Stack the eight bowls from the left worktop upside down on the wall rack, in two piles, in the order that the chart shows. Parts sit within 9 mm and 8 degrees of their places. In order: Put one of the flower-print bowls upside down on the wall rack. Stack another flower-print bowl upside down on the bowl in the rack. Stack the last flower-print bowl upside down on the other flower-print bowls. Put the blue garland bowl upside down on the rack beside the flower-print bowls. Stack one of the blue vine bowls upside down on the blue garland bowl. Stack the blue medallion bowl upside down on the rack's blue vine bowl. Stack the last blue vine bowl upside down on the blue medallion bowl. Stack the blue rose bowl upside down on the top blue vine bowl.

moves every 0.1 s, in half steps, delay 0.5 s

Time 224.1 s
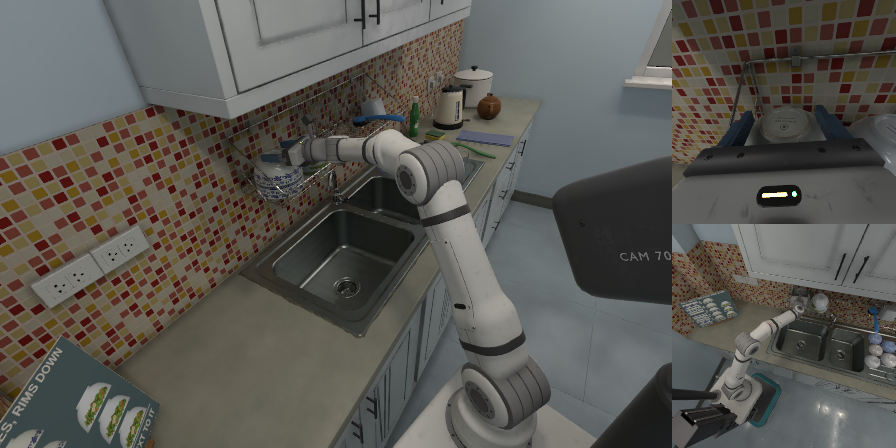C536 R447603492412516545546500589089e539570383

R585478454
R564486462
R547490470
R528494479
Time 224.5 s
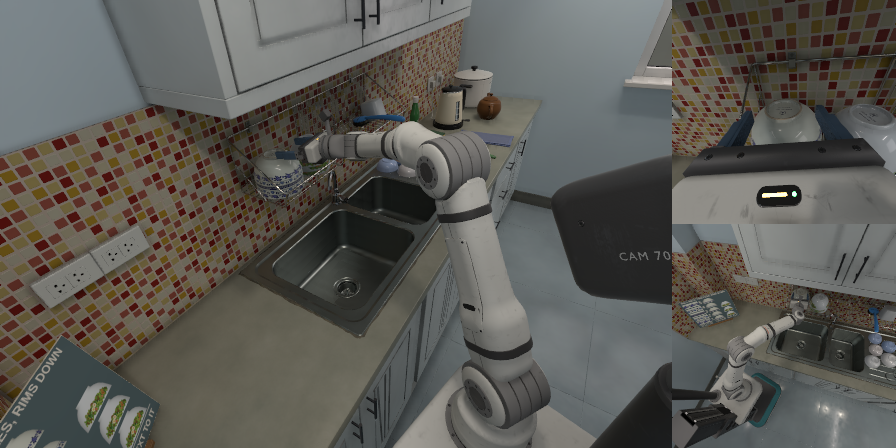C536 R464598484412515546546500589089e549561372

R512498492
hold
hold
hold
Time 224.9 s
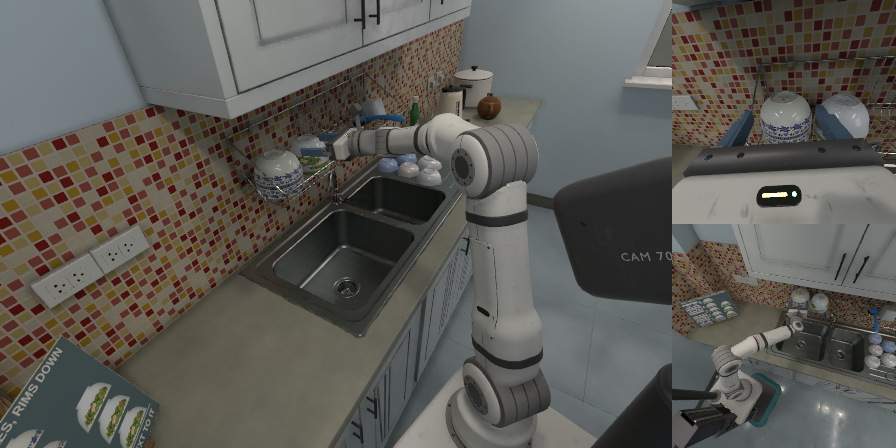C536 R481593475412515545546500589089e556556361

hold
hold
hold
hold
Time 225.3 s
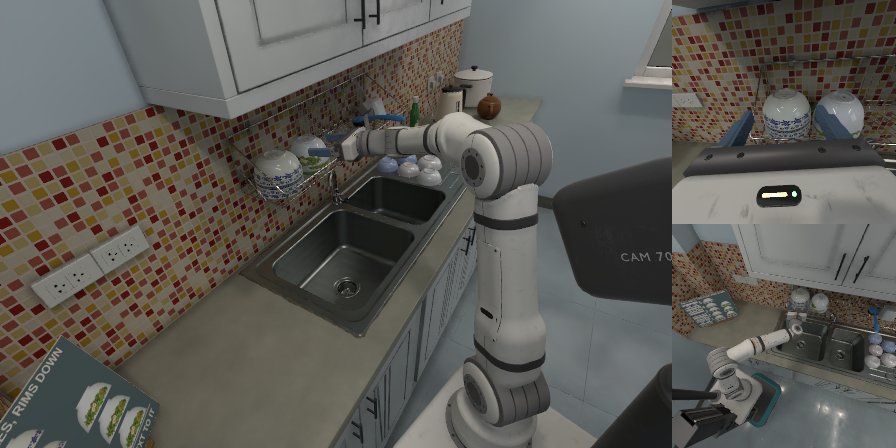C536 R483593473412516545546500589089e557555360

hold
hold
hold
hold
